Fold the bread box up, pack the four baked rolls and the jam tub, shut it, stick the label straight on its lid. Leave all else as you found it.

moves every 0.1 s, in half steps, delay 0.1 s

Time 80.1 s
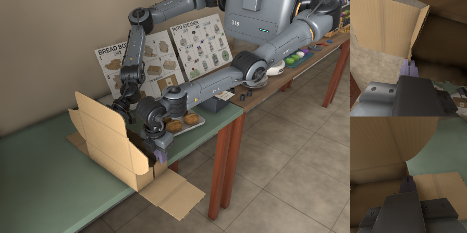C533 R429664454448553433421500561002e462588569 L490663429512598516420500560013e560596468

L501500501
hold
L500480497
L498444490
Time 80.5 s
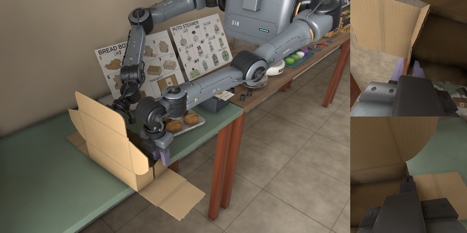C533 R429664454448553433421500561002e462588569 L490663429513598516420500560028e560596468

L507444466495502509482
L524482435485504519500
L544518418480504528500
L549526409480504533500
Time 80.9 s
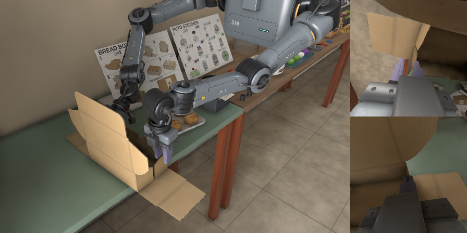C533 R429664455449554433421500561002e462588569 L493655418503600508421497562028e564602467

L553528407484504535500
L558530414494504536500
L564534425506504535500
L568538432517504535500
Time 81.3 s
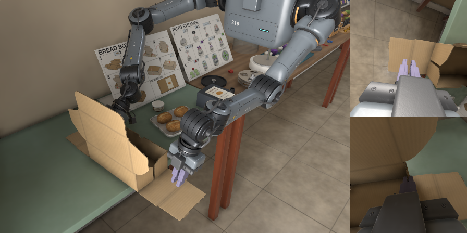C533 R429664455448554433421500561002e462588569 L505661399476597501426481565010e576617466

L567544442523506535500
L554552457524508533500
L533562476522506526500
L506566497516504521500
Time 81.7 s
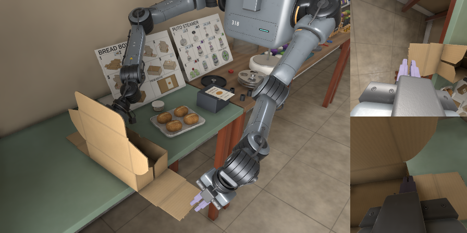C533 R429664455448554433421500561002e462588569 L517672387453586519438452562010e579615461

L488570513512504517500e522472450
L488554516509502511500e518474460
L496522507e509488481
R504510504 Le500498497
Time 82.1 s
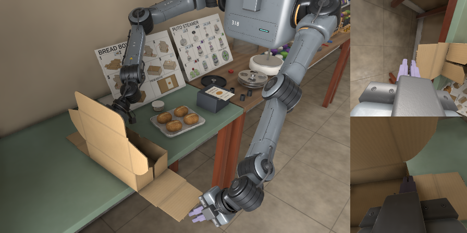C533 R429664455448554433421500561002e462588569 L516684389444578527446440559010e584609450

hold
hold
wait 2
L493516510
L484522515
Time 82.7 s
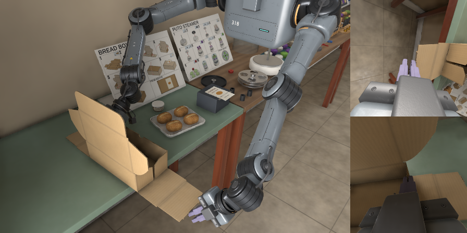C533 R429664455448554433421500561002e462588569 L515684389444578527445441559010e584608449

L484492515
L488456510
L482438519
L473426526503502503540
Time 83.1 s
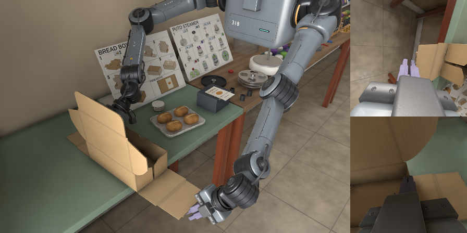C533 R429664455448554434421500562002e462588569 L513682390444579526445441559009e582610453

L462426535507504507540
R506510503501496499500 L455430537510504512540
L448440542510504512540
L442450547509504511540
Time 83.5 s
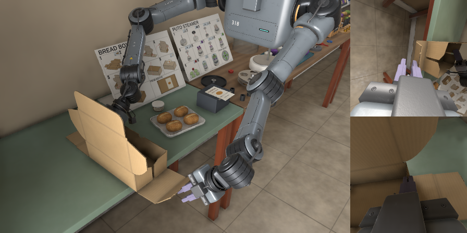C533 R429664455448554434421500562002e462588570 L506666396441575530449436557024e574610462

L442462547507502507527
L447476546
L451486544
L452490543
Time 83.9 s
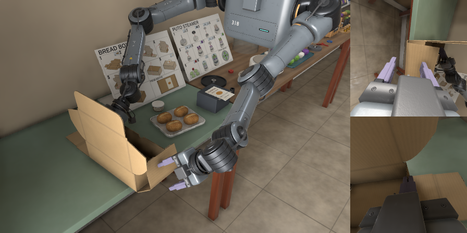C533 R429664455448554433421500561002e462588570 L493657406437570535453431554066e567608468

L452496543
L453504541
L455510540496500496500
L462514535491498489495
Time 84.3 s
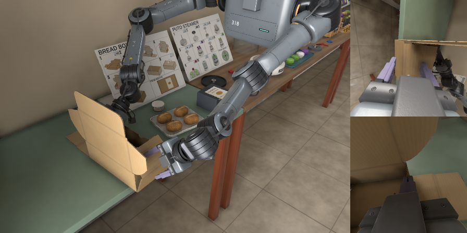C533 R429664455448554433421500561002e462588570 L482656415437570535453430554066e563607473

L474518525481496477500
L489520515469492463481
L496524510463490455500
L500530508460488452474
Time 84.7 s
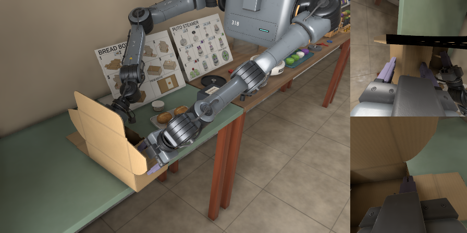C533 R429664455448554433421500561002e462588570 L476659420450584522440448561066e563609477

L506536503460488458500e511504483
L506544505462490467500e507504487
L511554502464492483500e517524502
L515558498465494503500e539554517
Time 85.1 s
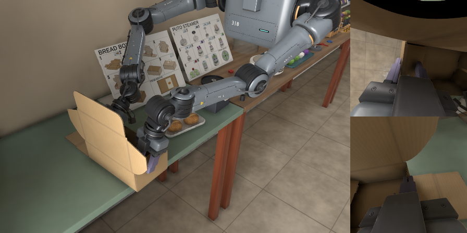C533 R428664455448554434421500562002e462588570 L476665420479597490424490565042e565610474

L513546501474498511500
L507520501
hold
hold
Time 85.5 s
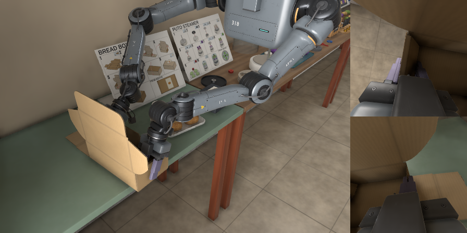C533 R429664455449554433421500561002e462588570 L478673420477593471423500564040e571619476

hold
hold
L507502495500500500480
L511502494
L512502492
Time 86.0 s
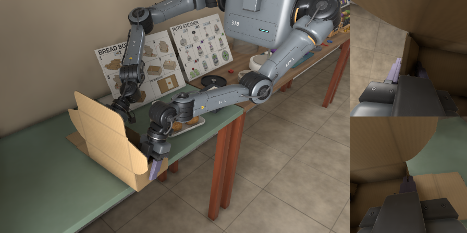C533 R429664455449554433421500561002e462588570 L478673420476593471423500564041e572619476

L510500495
L507502495
hold
hold
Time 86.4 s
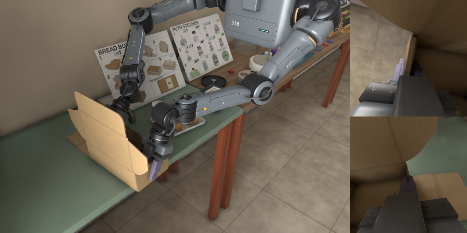C533 R429664455449554433421500561002e462588570 L479673419475593472423498564025e573620476

L504504501497500497490
L504504501497500497490
L504504501499500499490
hold
L504504501498500496490
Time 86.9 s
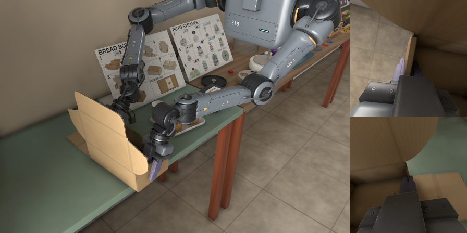C533 R429664455449554433421500561002e462588570 L479673419474593472423498564021e573620476

L503504503497500494490
L503504503496500496490
L503504503497500497490
L502504504498500496490
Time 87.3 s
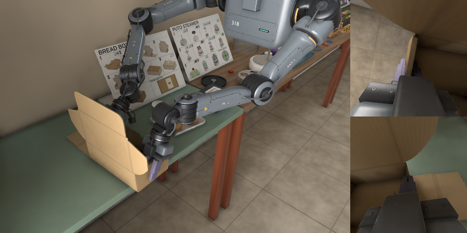C533 R429664455449554433421500561002e462588570 L480673418475593472423499564018e573620476

L500504503498500496491
L499504504499500499491
L499504504499502499491
hold
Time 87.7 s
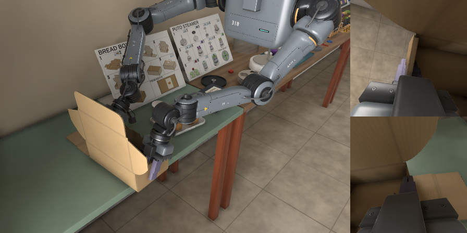C533 R429664455449554434421500561002e462588570 L480673418475593472423499563016e573620476

L499504504499500499492
L499504504499500499492
L499504504499500499492
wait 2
L497504506499500499510
L497504506499500499507
hold
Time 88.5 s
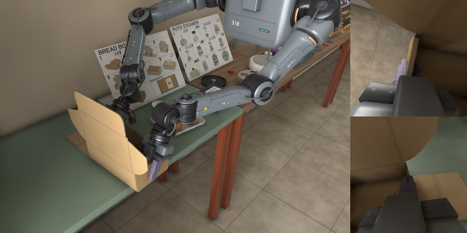C533 R429664455449554434421500561002e462588570 L480673418476593471423500563015e573620476

L499504504
hold
hold
L500500503500500500478
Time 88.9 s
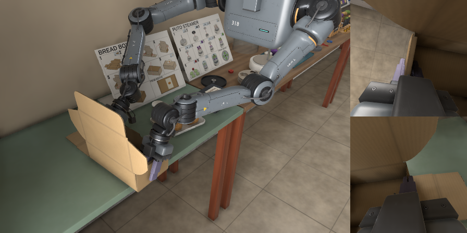C533 R429664455449554433421500561002e461588570 L480673418476593471423500563022e573620476

hold
hold
hold
hold
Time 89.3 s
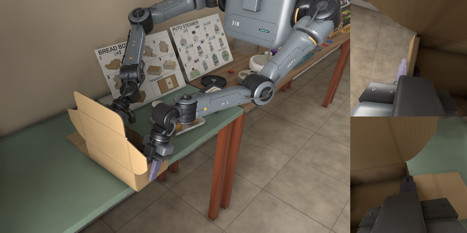C533 R429664455448554434421500562002e462588570 L480673418476593471423500563013e573620476

hold
L500506503500502500507
L500510503
L501518501
L500526503
L502530504503500500507
L503532506
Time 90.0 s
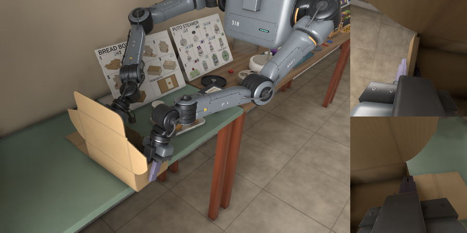C533 R429664455448554434421500561002e462588570 L480674418476592470423500564014e573620476

hold
L504528504500500500500
L504516504
L504504504
